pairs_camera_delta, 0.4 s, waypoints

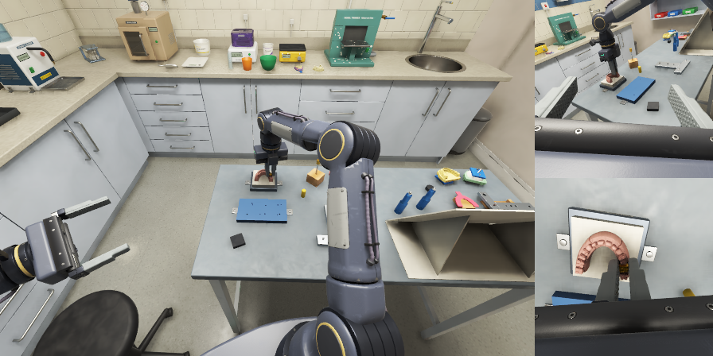R 12 -20 846, 0 70 72, 98 -14 15, 11. L -321 97 463, 79 -38 48, 57 75 -35, 110. Base. Camera 643, 0 -71 -70

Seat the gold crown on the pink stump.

R: position x=+0 y=+0 z=+0 rotation rx=-0.2 ry=+0.1 rz=+0.1 grip=+10 | L: position x=+0 y=+0 z=+0 rotation rx=+0.1 ry=+0.0 rz=+0.0 | base forward=+0 left=+0 turn_left=+0.0
